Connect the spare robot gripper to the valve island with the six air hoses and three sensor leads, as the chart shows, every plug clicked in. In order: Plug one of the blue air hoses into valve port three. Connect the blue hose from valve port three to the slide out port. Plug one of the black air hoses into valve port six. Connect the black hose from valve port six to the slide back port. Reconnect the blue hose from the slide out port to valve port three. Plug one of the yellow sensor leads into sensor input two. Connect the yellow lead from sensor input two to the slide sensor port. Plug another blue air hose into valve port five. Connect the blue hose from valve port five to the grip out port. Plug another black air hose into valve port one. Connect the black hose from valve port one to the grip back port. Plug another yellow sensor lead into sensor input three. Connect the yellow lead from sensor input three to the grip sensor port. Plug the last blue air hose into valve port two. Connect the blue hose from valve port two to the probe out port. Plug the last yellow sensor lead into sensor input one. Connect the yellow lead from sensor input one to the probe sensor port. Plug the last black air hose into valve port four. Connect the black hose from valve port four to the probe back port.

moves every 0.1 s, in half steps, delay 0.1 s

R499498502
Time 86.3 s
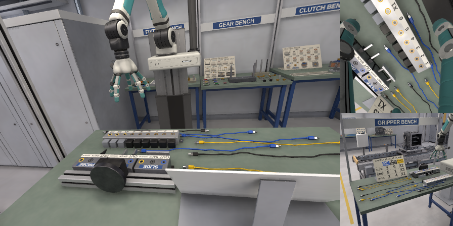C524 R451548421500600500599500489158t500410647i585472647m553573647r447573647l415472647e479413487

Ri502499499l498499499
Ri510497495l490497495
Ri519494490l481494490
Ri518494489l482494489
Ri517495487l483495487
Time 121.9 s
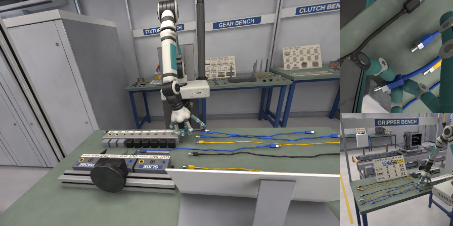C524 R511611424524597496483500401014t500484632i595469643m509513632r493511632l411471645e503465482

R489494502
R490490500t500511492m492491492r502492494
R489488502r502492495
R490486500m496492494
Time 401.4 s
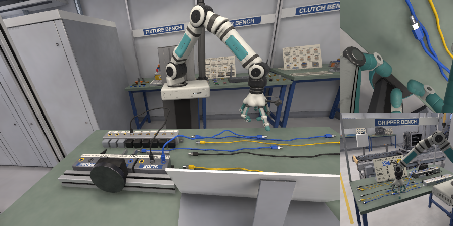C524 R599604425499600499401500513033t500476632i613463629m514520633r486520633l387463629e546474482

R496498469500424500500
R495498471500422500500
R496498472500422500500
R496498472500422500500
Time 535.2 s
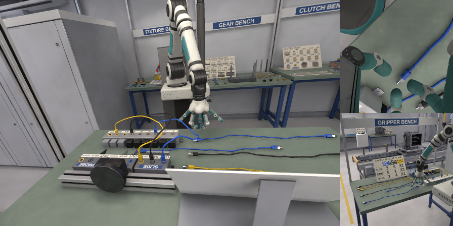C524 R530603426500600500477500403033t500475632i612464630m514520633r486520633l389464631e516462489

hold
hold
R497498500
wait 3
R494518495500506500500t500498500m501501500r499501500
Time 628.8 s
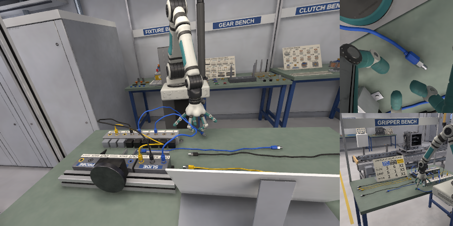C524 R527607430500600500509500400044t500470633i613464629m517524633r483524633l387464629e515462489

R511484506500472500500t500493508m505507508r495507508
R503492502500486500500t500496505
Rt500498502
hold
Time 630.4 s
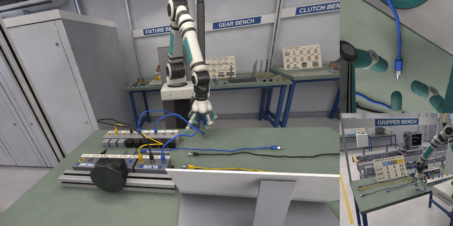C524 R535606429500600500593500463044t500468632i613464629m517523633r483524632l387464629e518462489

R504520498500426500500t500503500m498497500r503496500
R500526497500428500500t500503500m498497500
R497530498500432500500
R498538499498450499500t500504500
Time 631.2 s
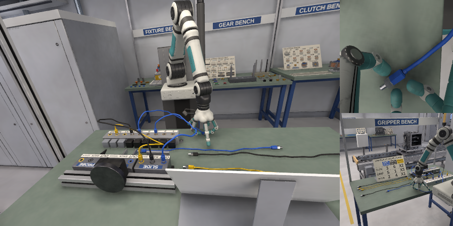C524 R536619428500600501596500529033t500474632i614463629m514519632r486520633l387463629e521469477

R498504503
Rl500501500
hold
hold
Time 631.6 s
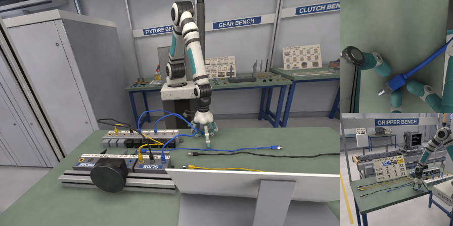C524 R535620428500600500596500529033t500475632i612464630m514520632r486519633l388463630e521469477

R498496503500494500500r500500499l497499497
R495494504500490500500t500501500i501499499m499499500r501498499l498499497
R495496504t500505500m497496500r503496499
Rr503496500
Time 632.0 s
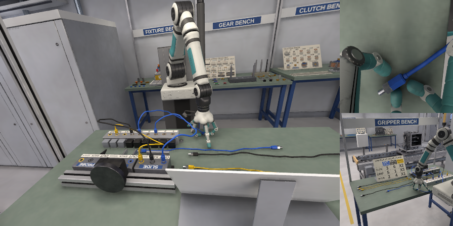C524 R535619428500600500594500533031t500476632i612464630m514519632r486519632l390464631e521468477

Rt500504500m497496500r503496500
Rt500504500m497496500r503496500
Rt500504500m497496500r503496500
Rt500504500m497496500r503496500
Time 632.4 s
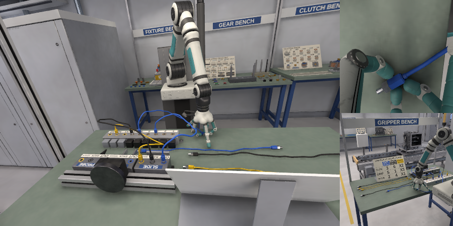C524 R535620428500600501594500533019t500482632i613463629m510514633r490514633l391465633e521469477

Rm500499500r503496500
Rt500501499m499498499r501499499
Rt500504496i498501502m498496496r502497496l498499498
Rt500507494i495502505m496494494r504495494l501500501
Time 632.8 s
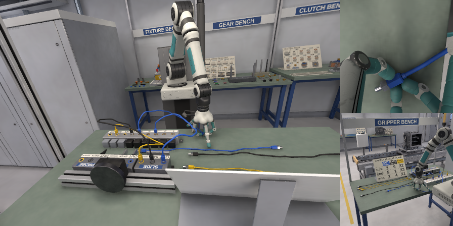C524 R535619428500600500594500533016t500483633i613463629m509513633r491512633l391465633e521468477

Rt500507495i493503506m496494495l504501503
Ri493502506m497495497l505502504
Ri494502505r502495497l505502504
Ri494502505l506502505
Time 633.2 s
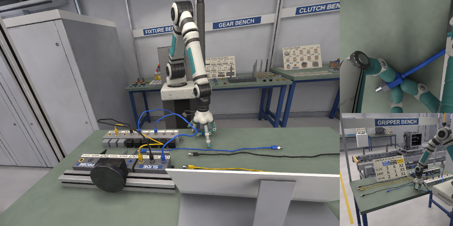C524 R535619428500600500594500533013t500485631i606466636m508512632r493512631l395466636e521468477

hold
hold
hold
Rt500504498i499500501m498496498r501496498l499500500
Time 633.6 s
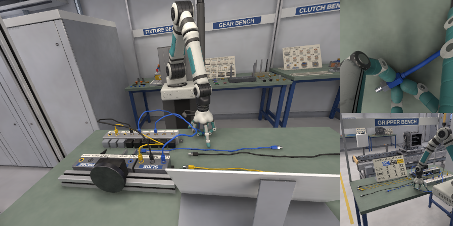C524 R535619428500600500594500533013t500485631i603467638m508512632r493511632l398467638e521468478

Rt500501499m500499499r500499499
Rt500499500i499500500m500501500r500501500
Ri501500500m501501500l499499499
Rt500499500m501501500r499501500l497499498
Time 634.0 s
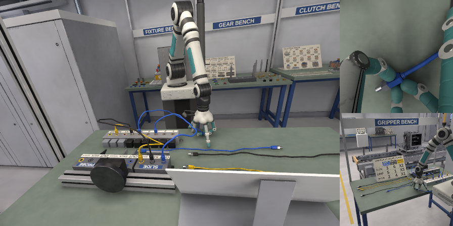C524 R535619428500600500594500533015t500484631i603467638m508513632r493512632l396466636e521468477

Rt500499500m501501500r499501500
Rt500498500i499500501m502502500r498502500
Rt500498500i501499499l504501503
Rm501501500r499501500l504501503
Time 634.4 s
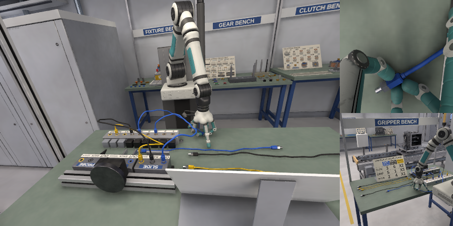C524 R535620428500600501594500533019t500482631i603467637m510514632r491514632l394465635e521469477

R499502502i498500501l504501503
R499504502t500501501i509497492m499498500r500498501l492498493
Rt500504501m498496500r502497501
Rr502496501
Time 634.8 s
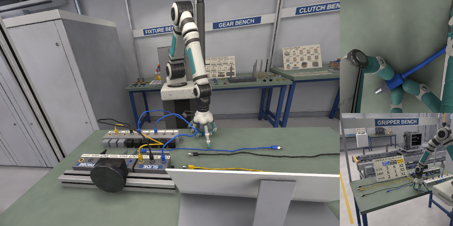C524 R535620428500600500594500533017t500482632i609465632m509513632r491513633l390464632e521469477

Rt500499500m501500500r500499500
Rt500502497i500500501m499498498r501498497l501500500
Rt500506495i495502505m497496496r503495495l504501504
Rt500508495m496494496r504494495l506502505
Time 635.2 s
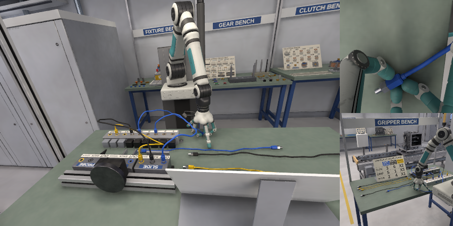C524 R535620428500600501594500533015t500483631i611464631m509513632r492512632l389464631e521469477

Ri492502506l506502505
Ri493502506l506502505
Ri494502505l506502505
Ri494502504l506502505
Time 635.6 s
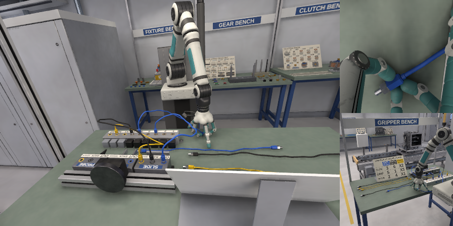C524 R535620428500600500594500533014t500484631i605466636m508512632r492511631l393465634e521469477

R499498502t500509494i495501503m496493494r504493495l506502505
R499492502t500510493i496501503m496492494l506502505
R499482502500500500500r504492494
R499462504501500506500l504501503
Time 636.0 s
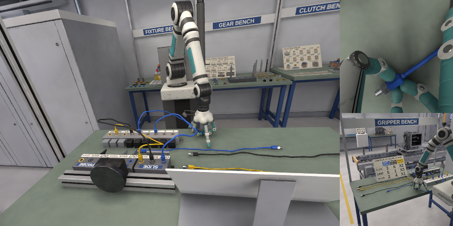C524 R535618428499600501594501533013t500484631i600468640m507512631r493512632l398467639e521468478

R501442508502502511500
R503422512503506522500
R504410515503510532500
R504402518504512538500
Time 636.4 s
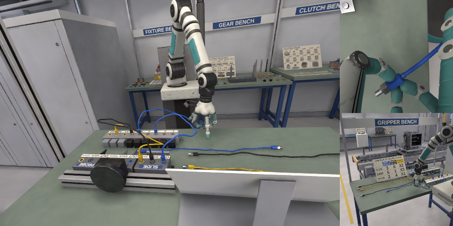C524 R535603431484599503595515529013t500484631i600468640m507512631r493511631l400467640e521462489

R504402518503514540500
R502410517499520537500
R499422514496528532500
R494444511487540520500
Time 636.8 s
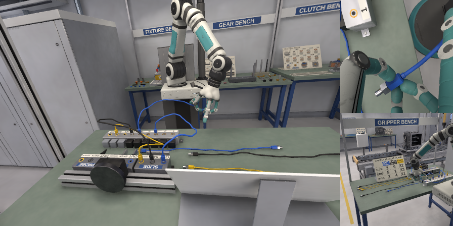C524 R535584434460591506591539515013t500484631i600468640m507512631r493511631l400467640e522460497

R492464507479552512500
R489480504474560505500
R486488502470566500500
R485490504468568499500
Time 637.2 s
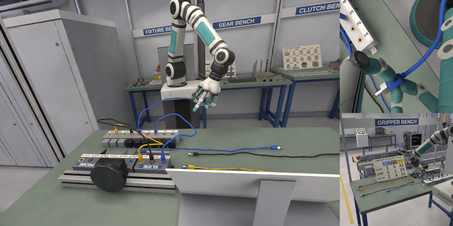C524 R533579435458591507585542468013t500484631i600468640m507512631r493511631l400467640e520459501

R486490502468568496500
R486492502470568493500
R483494502472566487500
R483496502476566479500
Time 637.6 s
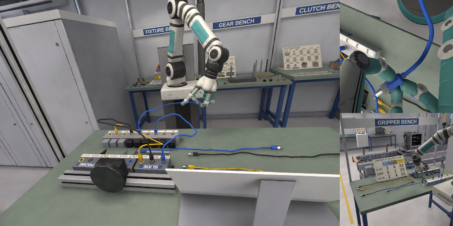C524 R531577435467594506558525423013t500484631i600468640m507512631r493511631l400467640e516457505

R480496503478566473500t500510493m498492495r503491494l501500500
R480498503480566470500
R482502501484564468500
R483512502489558469500l504501502
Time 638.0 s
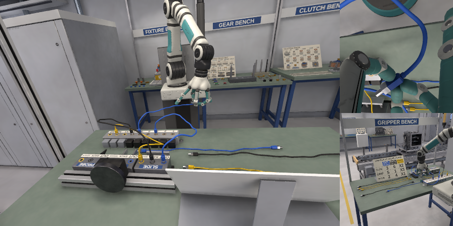C524 R528578435490599502517504402013t500484632i600468640m508511631r493511631l401468640e511455513

R485528504493550470500l506502503
R487548508496538472500
R487568508498526476500r502492495l505502503
R488582506498516479500l505502502
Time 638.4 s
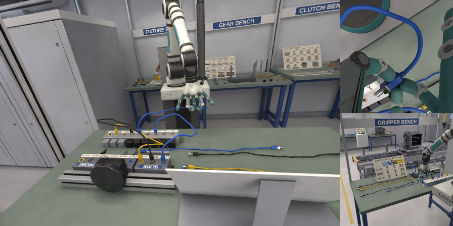C524 R526588436511599499487500401012t500484631i600468640m508511631r493511631l407470643e510456510

R486586502496508482500
R480576493496502485500
R475562486497500488500
R469544474498500493500
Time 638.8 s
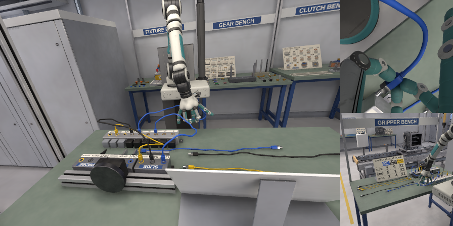C524 R522604434522597497484501401012t500484631i600468640m508511631r493511631l411471645e508460494

R467526467498500496500
R468512463m494493495r505492494
R470506467
R478504476
